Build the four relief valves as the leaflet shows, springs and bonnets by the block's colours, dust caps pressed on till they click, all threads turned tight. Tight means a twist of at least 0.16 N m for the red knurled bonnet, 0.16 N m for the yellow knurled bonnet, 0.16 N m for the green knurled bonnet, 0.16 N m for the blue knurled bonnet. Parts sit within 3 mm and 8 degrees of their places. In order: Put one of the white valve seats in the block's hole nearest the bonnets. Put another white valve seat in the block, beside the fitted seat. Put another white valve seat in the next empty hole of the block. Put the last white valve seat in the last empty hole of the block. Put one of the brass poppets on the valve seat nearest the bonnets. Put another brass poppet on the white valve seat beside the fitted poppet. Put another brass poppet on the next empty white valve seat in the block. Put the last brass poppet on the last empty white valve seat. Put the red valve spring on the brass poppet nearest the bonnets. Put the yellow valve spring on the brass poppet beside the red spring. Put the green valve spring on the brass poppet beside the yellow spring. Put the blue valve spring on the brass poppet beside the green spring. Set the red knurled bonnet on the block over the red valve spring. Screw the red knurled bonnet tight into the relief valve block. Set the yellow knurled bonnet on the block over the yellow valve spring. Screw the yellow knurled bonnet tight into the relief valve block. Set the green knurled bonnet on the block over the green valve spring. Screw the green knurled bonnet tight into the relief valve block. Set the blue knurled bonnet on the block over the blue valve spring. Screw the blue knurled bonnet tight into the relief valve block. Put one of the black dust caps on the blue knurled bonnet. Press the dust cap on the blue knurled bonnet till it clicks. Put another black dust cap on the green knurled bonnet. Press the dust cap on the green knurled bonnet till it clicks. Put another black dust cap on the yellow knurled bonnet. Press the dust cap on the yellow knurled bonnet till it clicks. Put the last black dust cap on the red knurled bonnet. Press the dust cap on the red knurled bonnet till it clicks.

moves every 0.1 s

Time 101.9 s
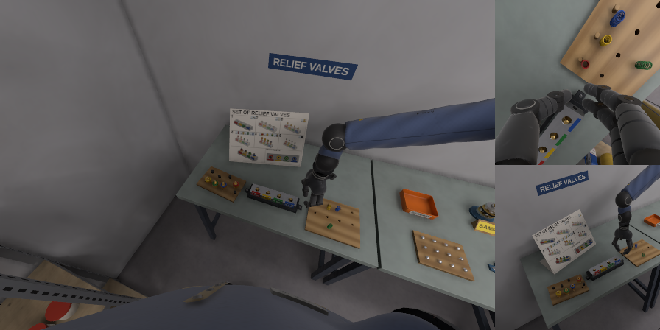C550 R571688358500600500525500403019t500478677i515520679m485520678e659548326

R527502496500487499500e518500480
R518501497500493499500e512501486
R511499499501496500500
R506500499
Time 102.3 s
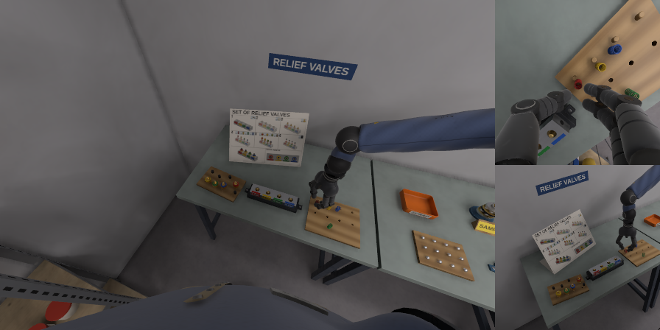C550 R581689357500600500538500408019t500478677i515520679m485520678e665547319

R502498499
R500499499
hold
hold
hold
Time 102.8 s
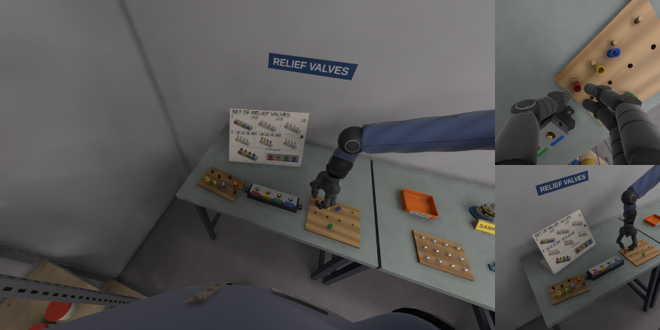C550 R581689357499600500538501408019t500478677i515520679m485520678e666547318

hold
R499506500
R499513501499500499500
R499513500
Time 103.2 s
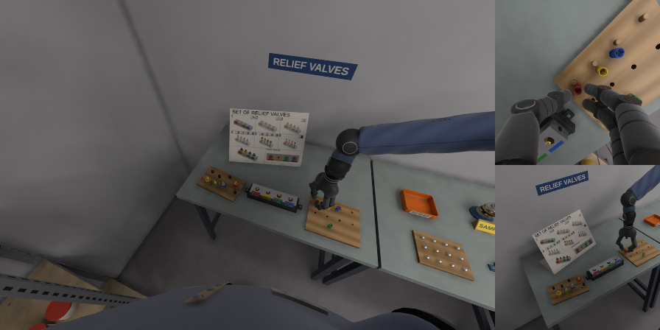C550 R581693358500600500538499408019t500478677i515520679m485520678e665549319

R498509499
R499505499
R499501499
hold
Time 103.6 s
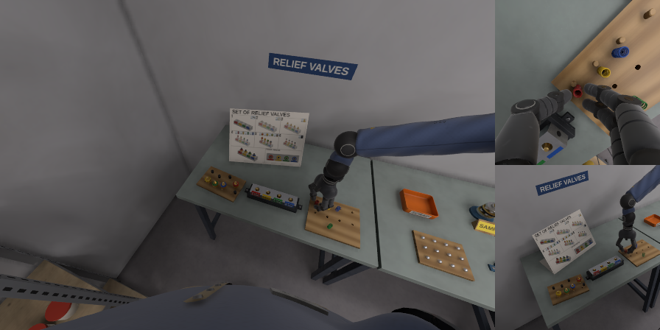C550 R581695357500600499538499408019t500478677i515520679m485520678e664551320

hold
Rt500504500i500494499m500496500
Rt500505500m500495500
Rt500505500i500494500m500495500
Rt500505500i500495500m500495500
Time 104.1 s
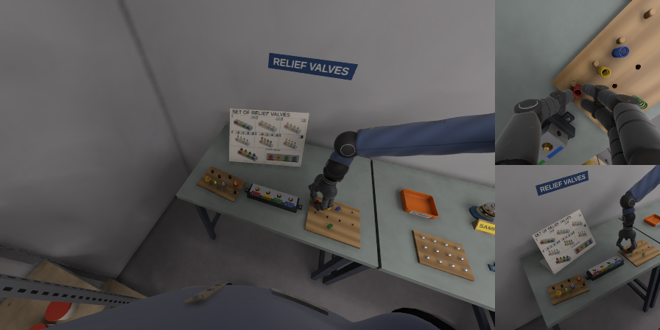C550 R581695358500600499538499408011t500482677i515516678m485516678e664551320

Rt500500499i500501500m500495500
Rt500499500m500495500
Rm500494500
Rt500501500i500498500m500499500
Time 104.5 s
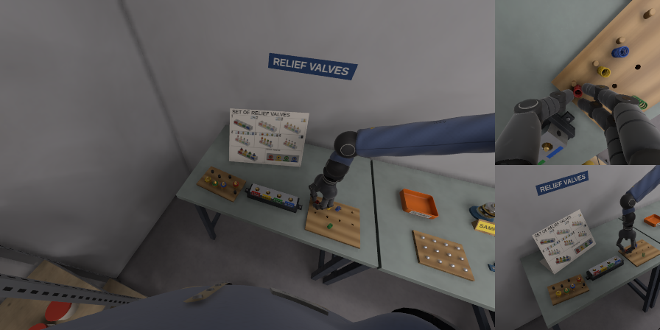C550 R581695358500600500538499408009t500482677i515517678m485510678e664551320

Rt500504499i500496499m500499499
Ri500495499
R499497499m500499499
R498490499
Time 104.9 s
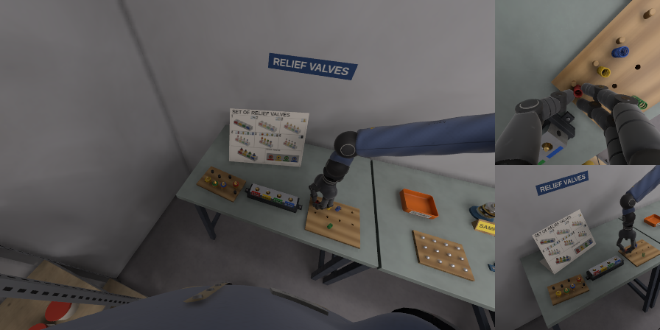C550 R581695357500600500538499408006t500483677i515516678m485509677e664551320

R494481500500501500500
R481474503500503500500e492487509
R465473507500505500500e480488522
R450480511500508500500e469493533
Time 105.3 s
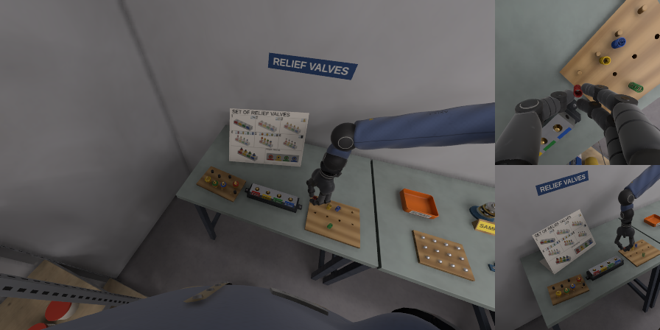C550 R574686359500600500534500406006t500483677i515516679m485509677e660546324

R441489513500512500500e458501541
R437495514500514500500e454504542
R438497514500515500500
R438497514500515500500
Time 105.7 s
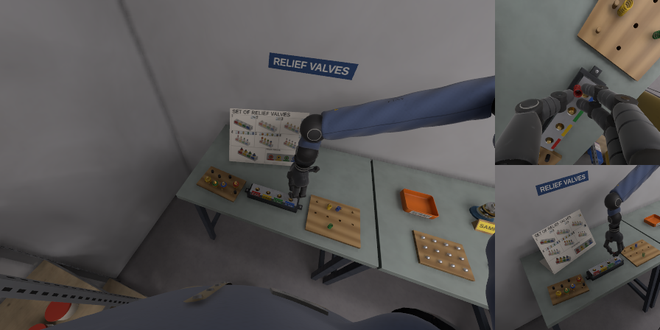C550 R549683365500600500515500401006t500483677i515516679m485509677e641546342

R438497512500515500500
R440497512501514500500
R443497512501512501500e454506526
R451499510500510501500
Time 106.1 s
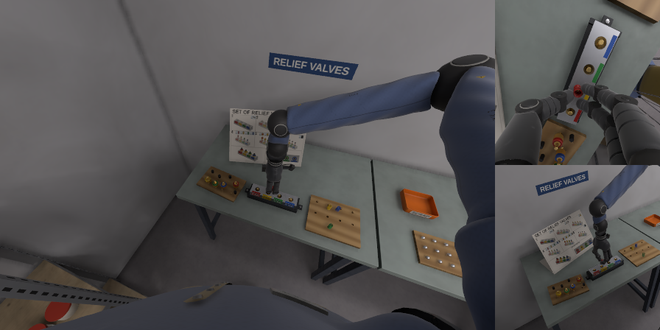C550 R524683370501600500495500400006t500483677i515516679m485509677e619550355

R460500509500508500500
R472502505500505500500
R480502503
R489502501501501501500
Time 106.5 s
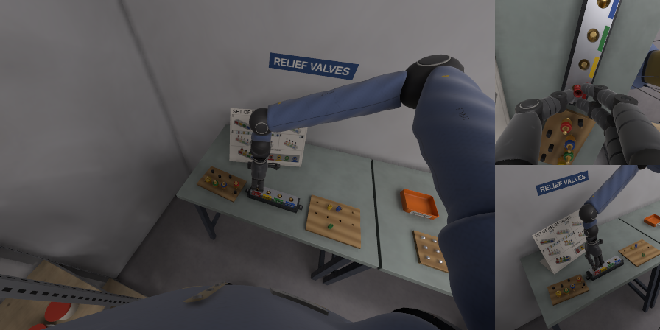C550 R511684373501600499487499401006t500483677i515516679m485509677e608553360

R494502500
hold
hold
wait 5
R499500499
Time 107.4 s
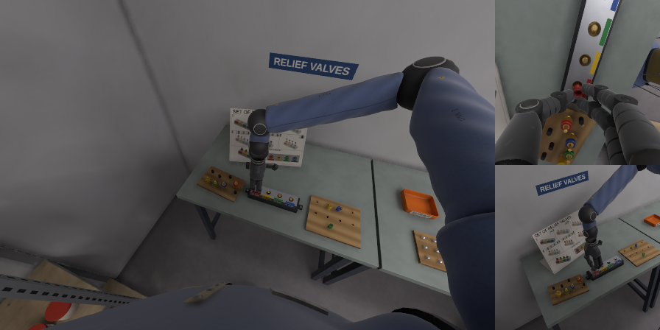C550 R510684374500600500486500401006t500483677i515516679m485509677e607554360

R498502500
R498504500
R499504500
R499504499
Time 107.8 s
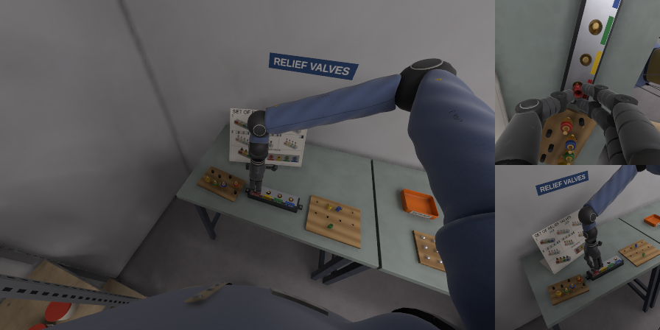C550 R510686374500600500486500401006t500483677i515516679m485509677e607555361

R499503499
R499503499
R499504500
R499503499
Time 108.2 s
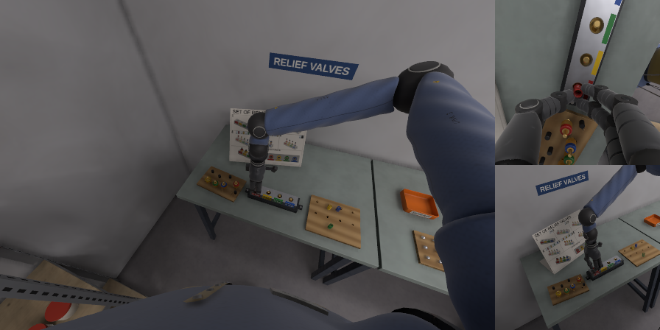C550 R510688374500600500486500401006t500483677i515516679m485509677e606556361

hold
hold
Rt500502499i500497499
Rt500501500i500499500
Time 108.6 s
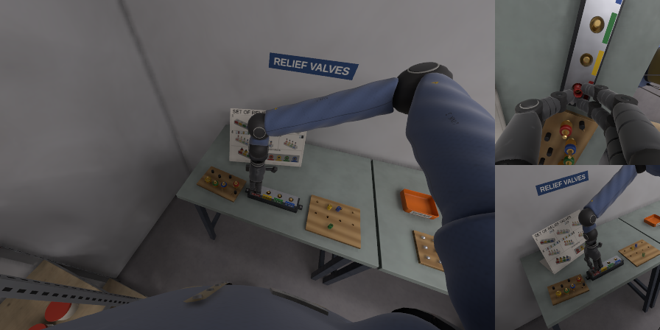C550 R510689374500600500486500401006t500483677i515516679m485509677e606557361

Rt500499500i500501500m500501500
Rt500498500i500502500m500503500
Rt500496500i500503500m500504500
Rt500495500i500504500m500505500
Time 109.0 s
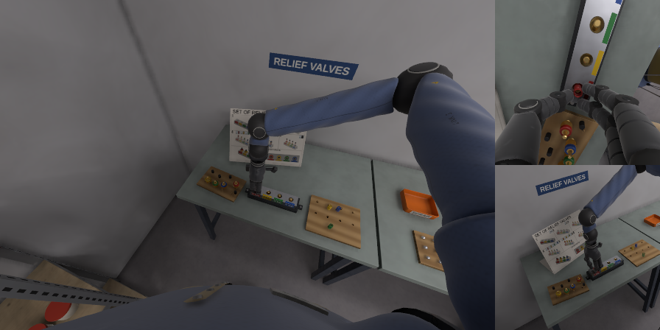C550 R510689374500600500486500401010t500481677i515518679m485511677e606557361

Rt500497500m500509501
hold
hold
Ri500500499
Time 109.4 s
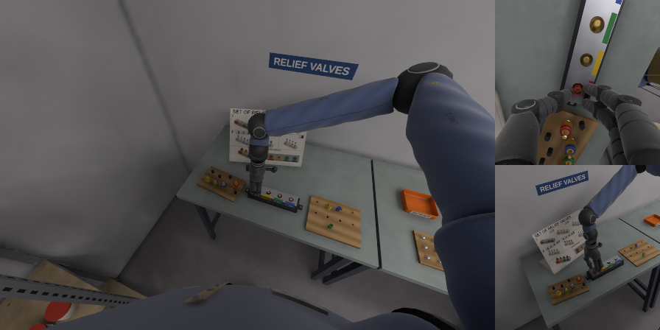C550 R510689374500600500486500401019t500478677i515521679m485519678e606557361

R500498499m500501500
R501491499
R505484498e506488498
R520483493500498499500e519484493
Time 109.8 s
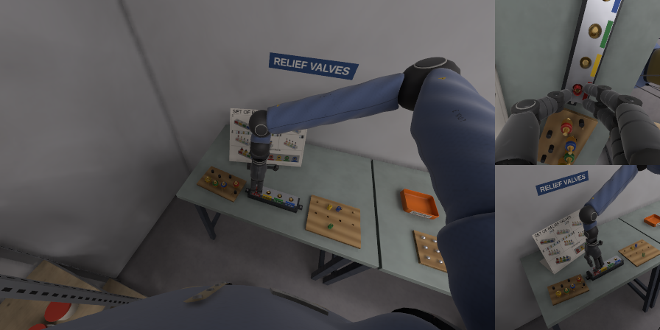C550 R512684374500600500487500401019t500478677i515520678m485520678e608554360

R537486488500495499500e535487486
R550493485500493500500e550492477
R557500484500491500500e555494472
R559506482499490500500e554498469
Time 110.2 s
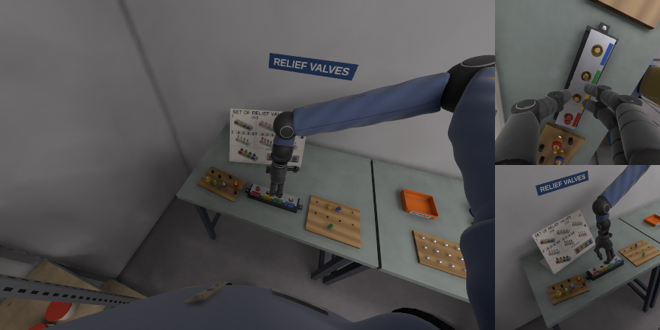C550 R534684368500600500498500400019t500478677i515520678m485520678e626550352

R558505483499489500500
R557505483500489499500
R558503483500489499500e548497462
R558504482500489499500e548496459
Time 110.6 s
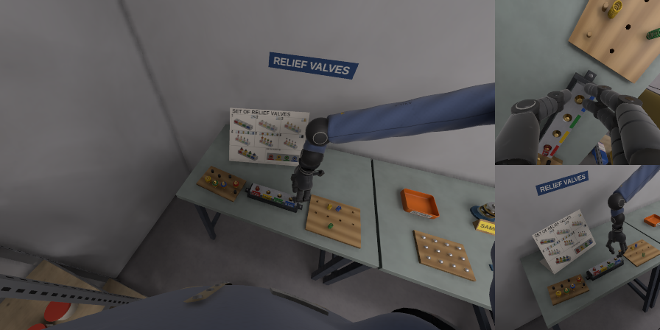C550 R559684361500600500515500401019t500478677i515520678m485520678e648547337

R558504483500489500500e546498456
R556504484500490500500e543499455
R553506483499491499500e539502455
R545502487500493499500e531499462
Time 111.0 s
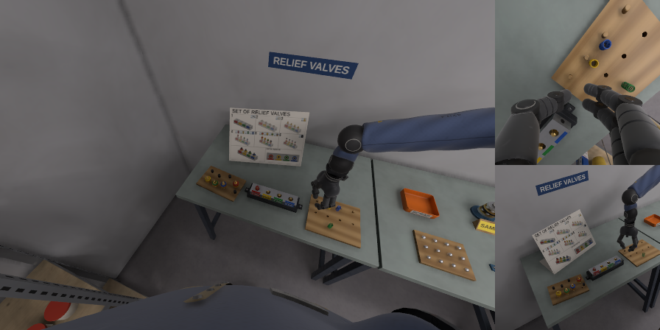C550 R583686354500600500529500404019t500478677i515520678m485520678e666545318

R535502489500495499500
R525500493500497499500
R517503494
R510499497
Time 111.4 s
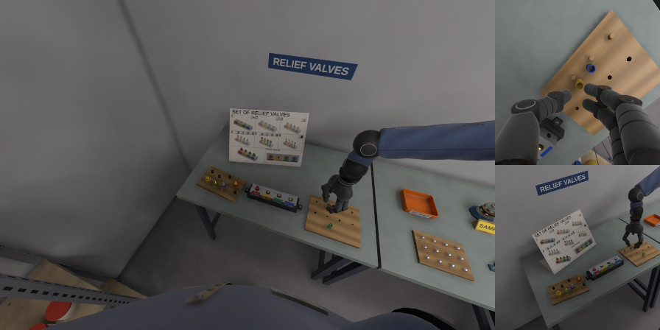C550 R593689352500600500532500405019t500478677i515520678m485520678e673547308

R505499498
R501499498500500500500
hold
hold
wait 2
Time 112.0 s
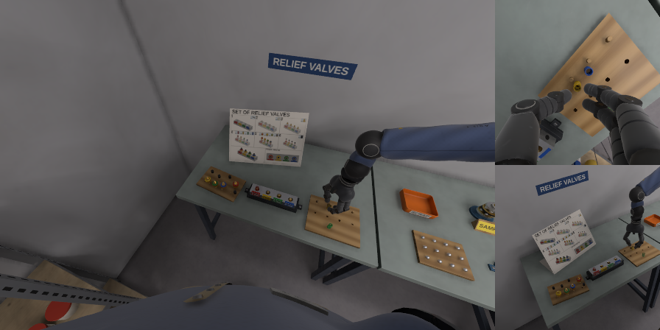C550 R594689351500600500532500405019t500478677i515520678m485520678e675547306

R499506500
R499513500500499500500e501514499
R499514499e503519496
R499510499e504518494
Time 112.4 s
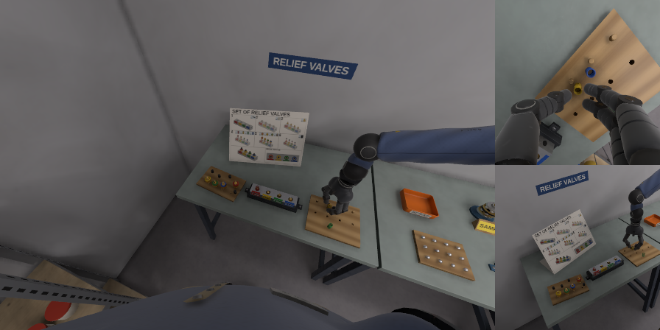C550 R594693351500600499533499406019t500478677i515520678m485520678e675551306

R499504499
hold
hold
hold
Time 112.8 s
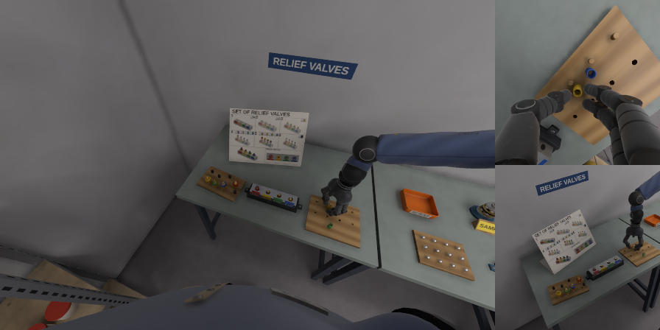C550 R594695351500600500533500406019t500478677i515520678m485520678e675554306

hold
Rt500505500i500495500m500495500
hold
Rt500505500m500495500
Rt500505500i500495500m500495500
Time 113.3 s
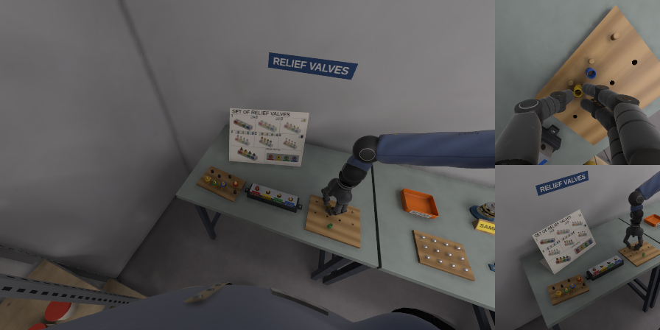C550 R594695351500600500533500406011t500483677i515517678m485516678e675554306

Rt500501500i500499500m500495500
Rm500495500
Rm500494500
Rt500503499i500498499m500499499
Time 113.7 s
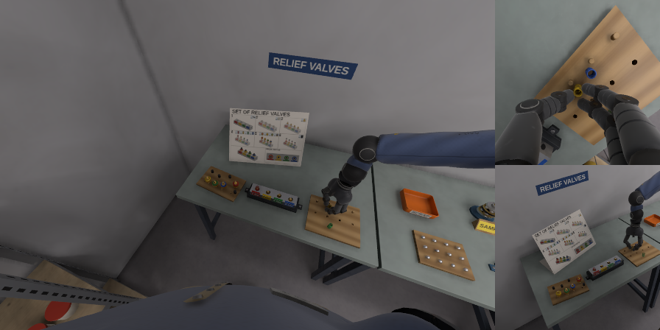C550 R594695351500600500533500406008t500483677i515516678m485510678e675554306

Rt500505498i500496499m500499499
hold
R498495499
R496487500t500503499
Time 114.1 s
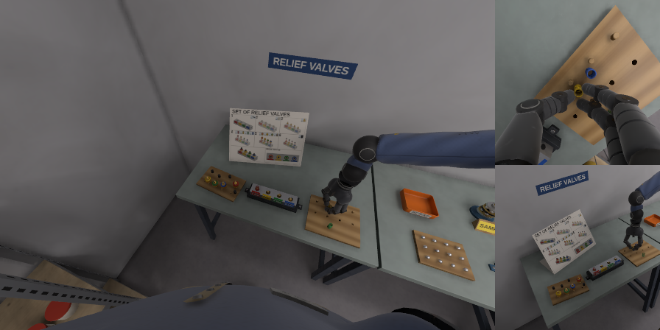C550 R594694351500600500533500406005t500485676i515517679m485509677e675553305

R486480503501502500500
R470477506501504500500
R455481510500507499500
R445487514499510499500
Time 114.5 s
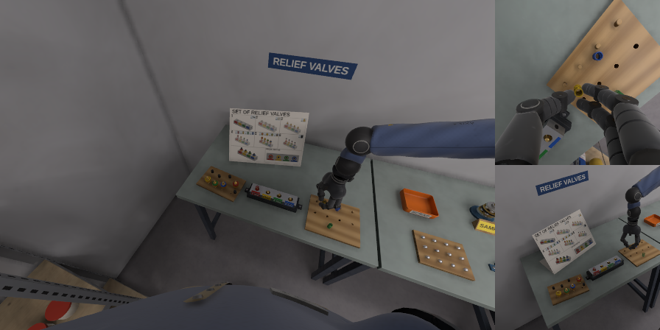C550 R583686355500600501528501404005t500485676i515517679m485509677e669551314

R440492515499511500500e461499549
R439495515500512501500e459500546
R438495514500513500500
R439494513500514500500
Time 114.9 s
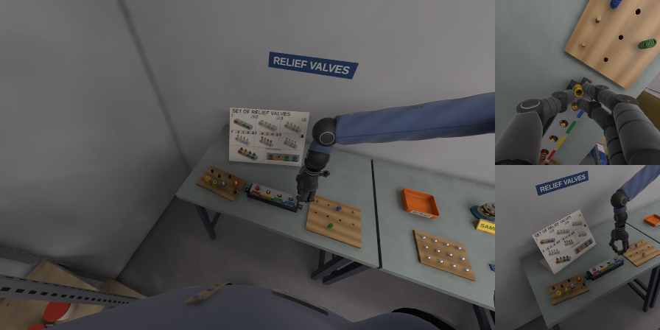C550 R558683361501600500510500400005t500485676i515517679m485509677e650550334

R440494514501513501500
R442496513501511501500e456506532
R448496512500510500500e457502529
R457497510500508500500
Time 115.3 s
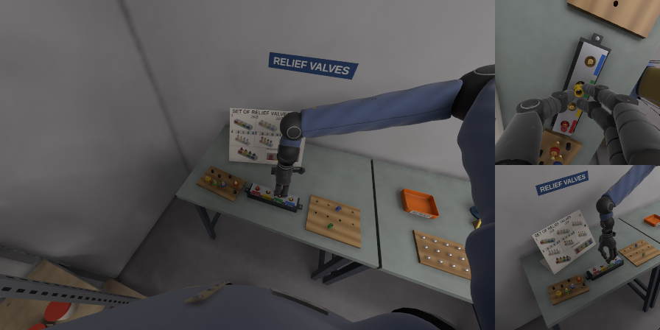C550 R534683366501600500492500400005t500485676i515517679m485509677e630553349

R467499507500505500500
R477501504501503501500i500495498
R486501503
R493502501
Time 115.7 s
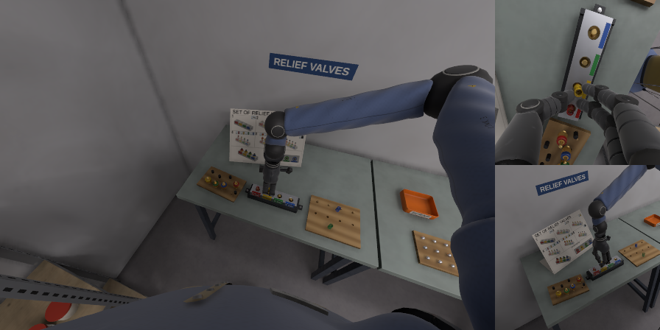C550 R524684369500600500487500401005t500485676i515516678m485509677e622556354

R496501500500500500500
hold
hold
hold
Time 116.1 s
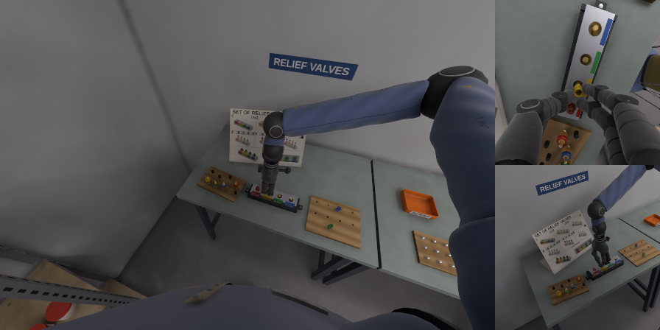C550 R523684369500600500487500401005t500485676i515516678m485509677e620556355

R499499499
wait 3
R499500499
R499502499
R499504499
R499504499
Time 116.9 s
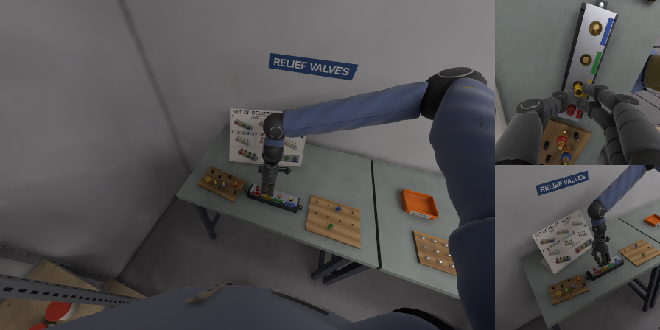C550 R523685369500600500487500401005t500485676i515516678m485509677e620557355

R499504499
R499504499
R499504499
R499504499
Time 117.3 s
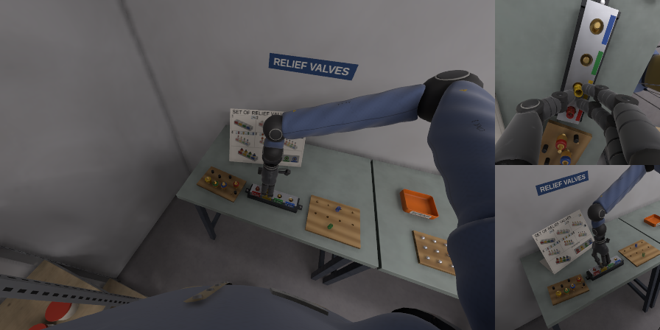C550 R523688369500600500487500401005t500485676i515516678m485509677e620559354

R499503499
hold
hold
hold
Rt500501500i500498499
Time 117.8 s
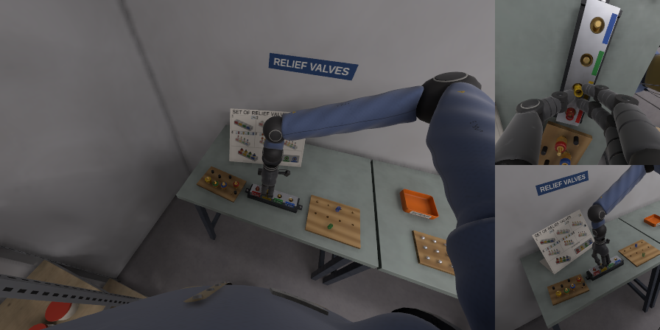C550 R523689369500600500487500401005t500485676i515516678m485509677e620560354

Rt500499500i500499500
Rt500499500i500502500m500502500
Rt500497500i500503500m500503500
Rt500496500i500504500m500505500
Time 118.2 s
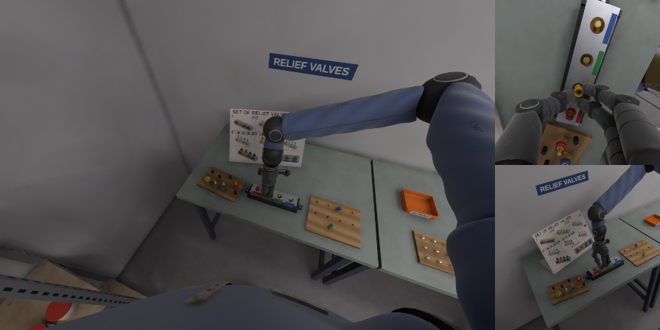C550 R523689369500600500487500401009t500483677i515518679m485510677e620560354

Rt500495500i500505500m500509501
Rt500497500i500501500
Rm500506501
Rm500503500
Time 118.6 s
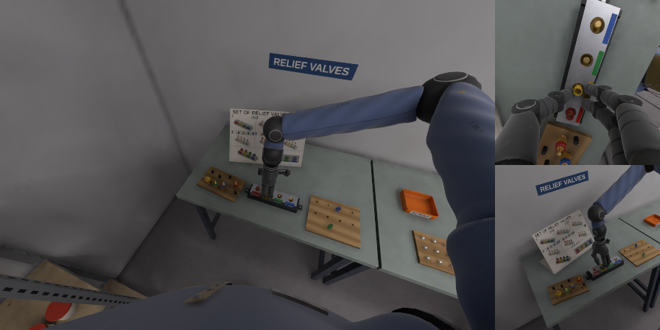C550 R523689369500600500487500401018t500479677i515521678m485519678e620560354

hold
R500495499
R501487498
R511483491500501500500
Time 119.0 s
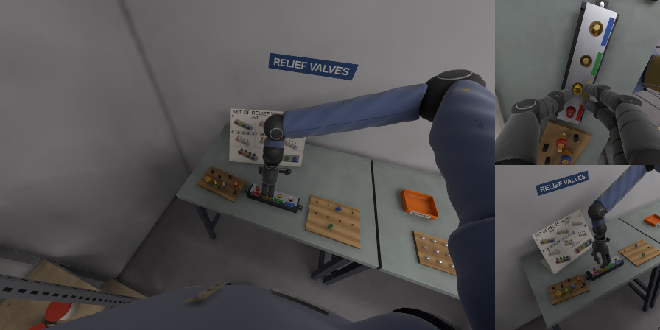C550 R524685369500600500487500401019t500479677i515520678m485520678e621558354

R527485481500502500500e530488484
R542491473500503500500e543491475
R550498469500504500500e549498468
R553504467500505500500e551502463
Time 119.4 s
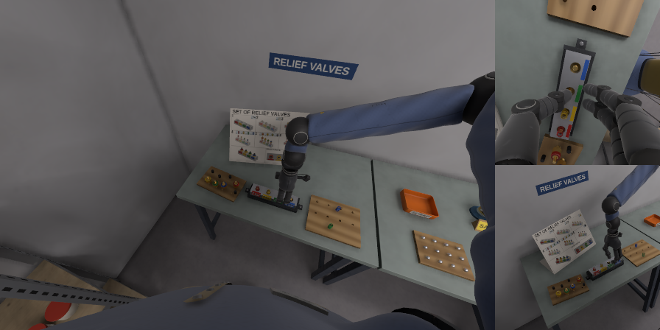C550 R542683358500600501482501402019t500479677i515520678m485520678e637554345

R552506467499506500500
R552506467499506499500
R552506466500506499500
R552506467500505499500e549504448
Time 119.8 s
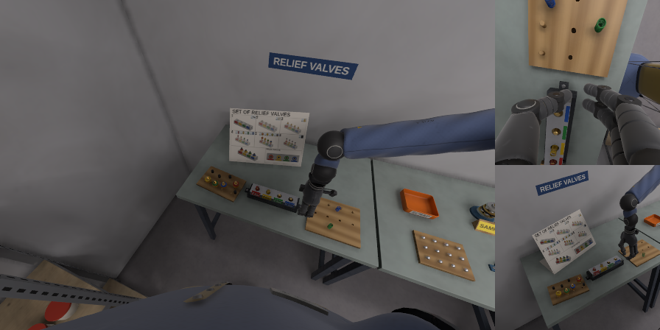C550 R565686344500600501473501404019t500479677i515520678m485520678e658556326

R551506468500505500500e546501444
R545505472499505500500
R538504476499504499500
R528503482500502499500
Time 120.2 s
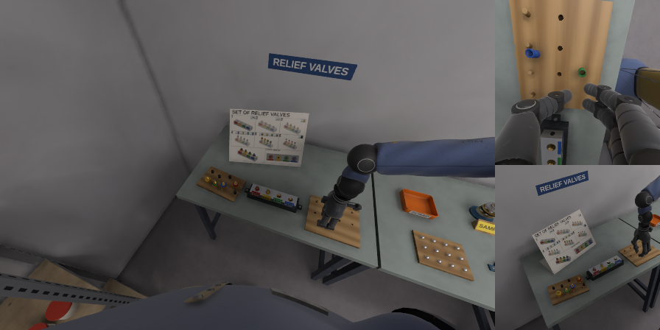C550 R583689333500600500467500406019t500479677i515520678m485520678e675557306

R519501487
R512500491500501500500
R507500494
hold
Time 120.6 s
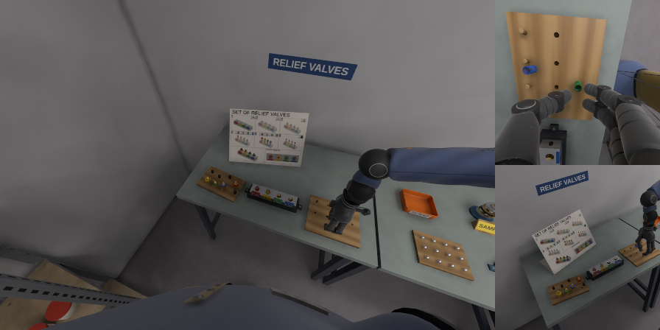C550 R589689330500600500466500406019t500479677i515520678m485520678e680557297

hold
R499499499
hold
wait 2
R498506499
